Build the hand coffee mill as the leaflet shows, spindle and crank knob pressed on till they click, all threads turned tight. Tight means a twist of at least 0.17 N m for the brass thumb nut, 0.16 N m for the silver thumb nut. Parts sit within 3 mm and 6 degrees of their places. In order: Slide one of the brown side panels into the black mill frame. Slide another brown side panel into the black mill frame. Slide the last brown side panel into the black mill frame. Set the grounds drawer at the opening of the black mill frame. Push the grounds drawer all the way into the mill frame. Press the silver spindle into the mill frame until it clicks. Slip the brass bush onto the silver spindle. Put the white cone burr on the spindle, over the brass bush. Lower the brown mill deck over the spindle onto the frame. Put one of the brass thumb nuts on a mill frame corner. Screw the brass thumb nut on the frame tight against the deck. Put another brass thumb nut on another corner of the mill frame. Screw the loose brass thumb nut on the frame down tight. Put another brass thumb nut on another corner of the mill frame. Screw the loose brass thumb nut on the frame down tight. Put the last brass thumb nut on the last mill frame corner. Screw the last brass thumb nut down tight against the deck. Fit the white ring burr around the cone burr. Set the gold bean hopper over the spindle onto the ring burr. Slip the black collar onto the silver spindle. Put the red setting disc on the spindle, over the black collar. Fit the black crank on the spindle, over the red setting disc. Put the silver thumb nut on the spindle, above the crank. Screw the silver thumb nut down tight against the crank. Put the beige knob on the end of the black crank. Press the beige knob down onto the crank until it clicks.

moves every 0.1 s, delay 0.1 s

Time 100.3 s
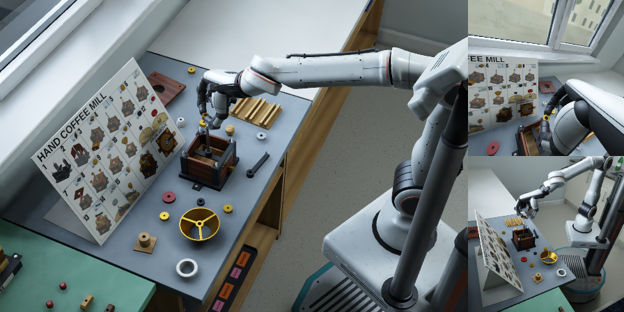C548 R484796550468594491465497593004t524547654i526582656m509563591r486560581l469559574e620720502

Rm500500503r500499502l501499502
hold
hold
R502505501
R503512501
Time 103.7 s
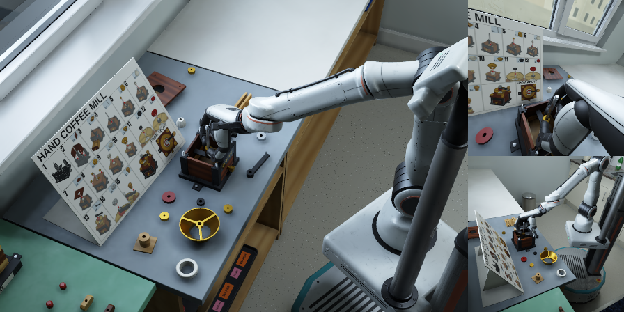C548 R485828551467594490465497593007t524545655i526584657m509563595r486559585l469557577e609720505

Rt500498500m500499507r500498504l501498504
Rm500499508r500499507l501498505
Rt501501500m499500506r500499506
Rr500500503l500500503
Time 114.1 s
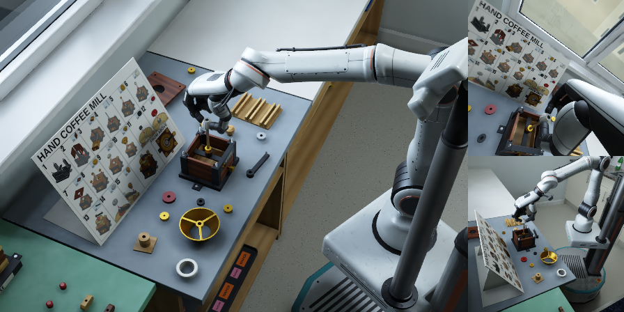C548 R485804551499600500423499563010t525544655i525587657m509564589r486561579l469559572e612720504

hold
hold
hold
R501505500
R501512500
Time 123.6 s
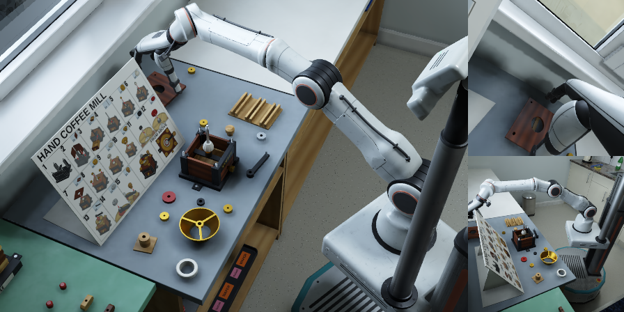C548 R442833628500600500416500555136t522484675i534647678m509649678r486557594l469556584e554766551

R501513500
R502508500500500500500
R502503500
hold
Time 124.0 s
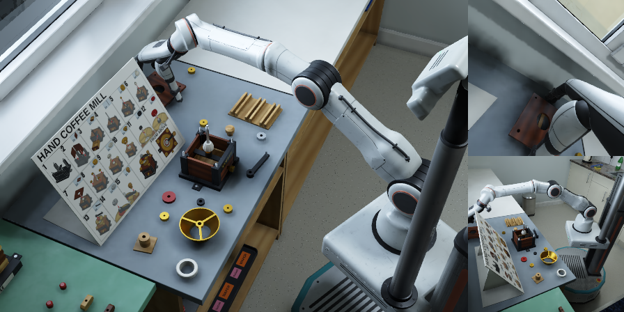C548 R442839628500600500416500555136t522484675i534647678m509649678r486557594l469556584e554767551

hold
Rt500505501i500495500m500495500
Ri500495500
Rt500505501i500498500m500495500
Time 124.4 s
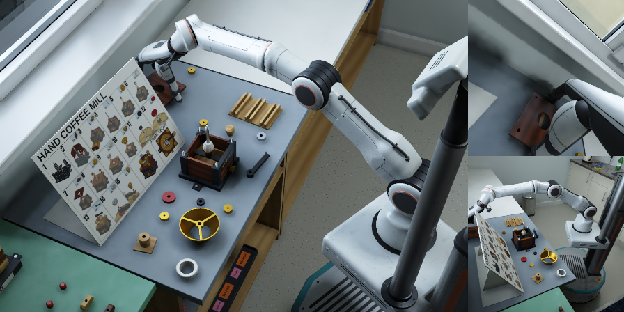C548 R442839628500600500416500555132t522488676i533639680m509645678r486557594l469556584e554767551

Rt499507500i500508498m500495500
Rm500495500
Rt499500500m500495500
Rt500504501i500502499m500498500
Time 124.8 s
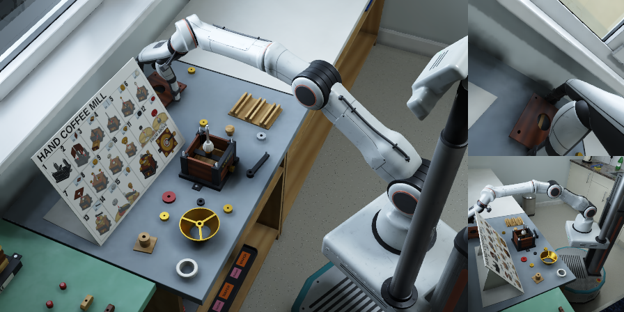C548 R442839628500600500416500555129t521493676i533645678m509640678r486557594l469556584e554767551

Rt501513502i500497501m500495500r500501497l501500498
Rt501521503i500494502m500493501r500500496l501501496
R501499500t500520502i500495501m500490500r500500496
Rm500488501r500500496l501501496
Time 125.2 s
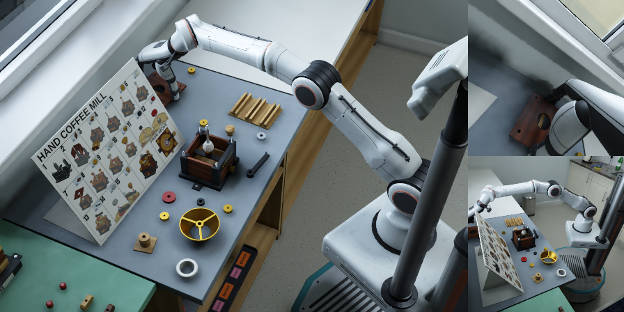C548 R442839628500600500416500555123t522497677i533642679m509641678r486557590l470557581e554767551

Ri500494501r500500496l501501497
Rr500500496l500501497
Rr499501496l500501497
hold
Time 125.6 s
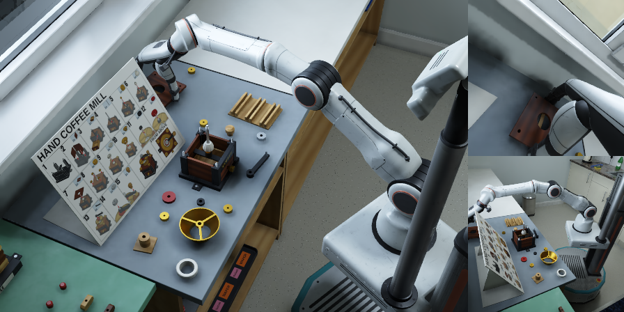C548 R442839628500600500416500555123t522497677i533641679m509641678r486557585l470558577e554767551

R501496499r500501496l500501497
R502490499
R507483495i500494502r500501497l500501497
R514478488
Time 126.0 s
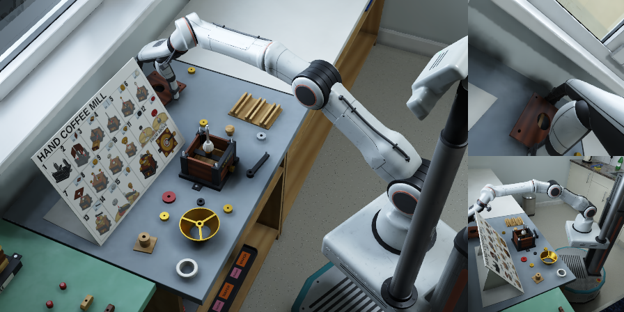C548 R443836627500600500416500555123t522497677i533641679m509641678r486558581l469559573e555764550

R521474480500499500500m500488500r499502499
R526470475
R529467472499499500500
R530467471499498500500r500502499
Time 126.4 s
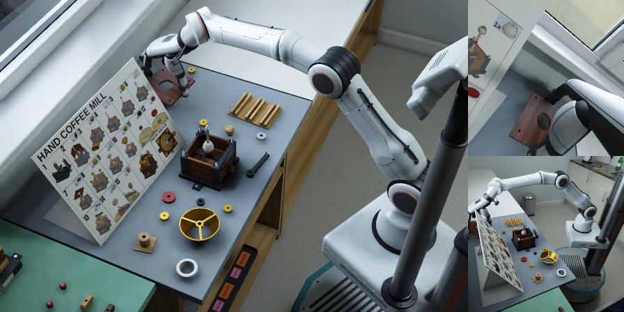C548 R453824617499600500416499554123t521497677i533641679m509641678r486560580l469560572e566746541

R531467471
R530467472
R530466471499499498500
R530467471499498498500
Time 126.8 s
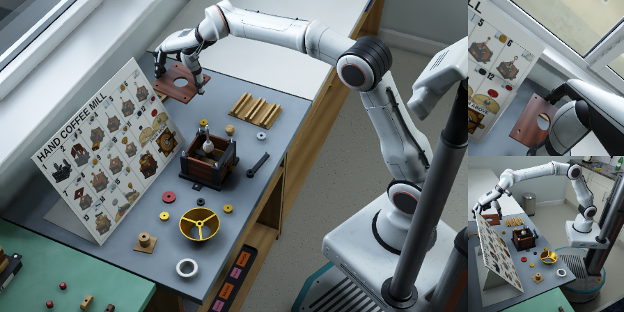C548 R466810604499600501415499552123t521497677i533641680m509641678r486561579l469560572e580732530

R529469468499498499500
R527472464499498499500
R523476459499498499500
R519482456499497499500
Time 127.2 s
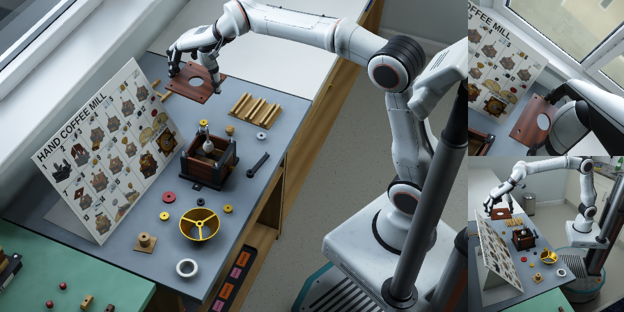C548 R478798589499600501414498550123t521497677i533641680m509641678r486561579l469560572e595724518

R515488452499496499500
R512494450499496499500
R509497449499496499500
R508498449498496499500
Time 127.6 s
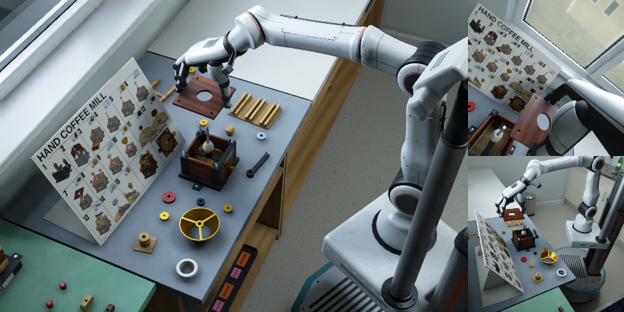C548 R484795568499600501411498545123t521497677i533641680m509641678r486561579l469560572e607720508

R507499453498496499500
R506500462499497499500
R504507473499498499500
R502517486
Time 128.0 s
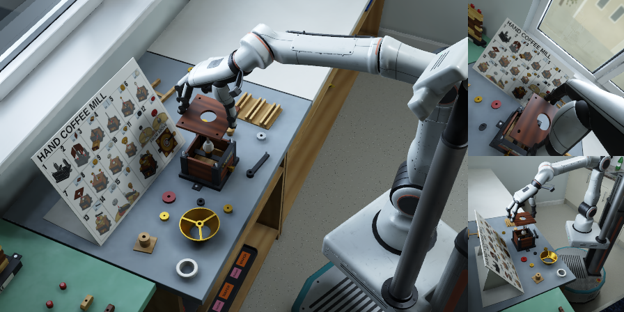C548 R486796551499600501409499541123t521497677i533641680m509641678r486561579l469560572e614720504

R500528496
R500533500
R500531500
R501522500
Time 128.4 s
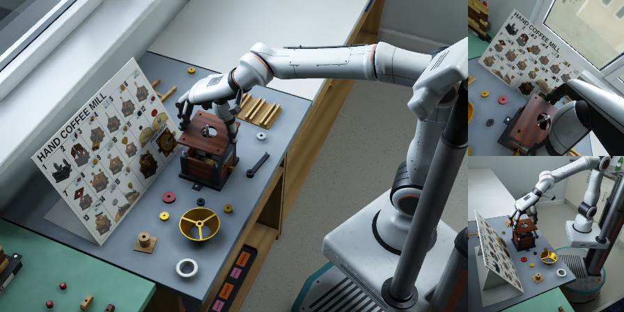C548 R486810550500600500409500541123t521497677i533641680m509641678r486561579l469560572e612720505

R501514500
R501507500
R501503500
hold
